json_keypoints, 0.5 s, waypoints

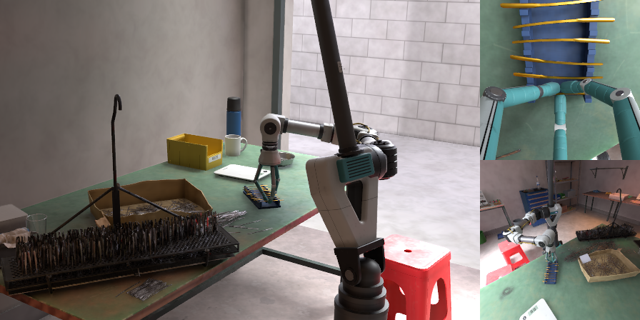R 614 -202 31, -1 0 -100, -83 -56 1, 3, tips 0 -6 200, 6 3 200, -8 5 200. Base. Camera -1056 1460 843, 71 -65 -27, -67 -74 1
{"arm": {"points": [615.1, -201.8, 150.6, 623.7, -195.5, 30.6, 604.9, -208.2, 30.7], "thumb": [0.0, -6.4, 199.8], "index": [6.3, 3.1, 200.1], "middle": [-8.3, 5.0, 200.0]}, "base": [0.0, 0.0, 0.000]}

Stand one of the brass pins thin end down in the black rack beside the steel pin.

{"arm": {"points": [610.4, -209.3, 150.3, 618.9, -202.8, 30.2, 600.0, -215.8, 30.4], "thumb": [0.0, -7.4, 199.8], "index": [7.4, 3.2, 200.0], "middle": [-9.3, 5.1, 200.0]}, "base": [-0.1, -0.1, 0.000]}
